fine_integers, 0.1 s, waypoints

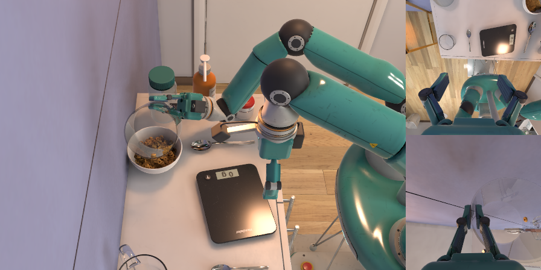R 716 -173 196, 80 35 49, 7 76 -65, 9. L 480 163 369, 0 0 -100, 0 -100 0, 96. Camera 609 687 1114, -1 -64 -77, -100 0 1
71589,-17313,19650,-6245,8594,-3834,870,47993,16303,36902,31403,-5,-34,9599

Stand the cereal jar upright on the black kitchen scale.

71577,-17516,19691,-5868,8930,-3220,1,47908,16323,36946,31401,-5,-11,9600
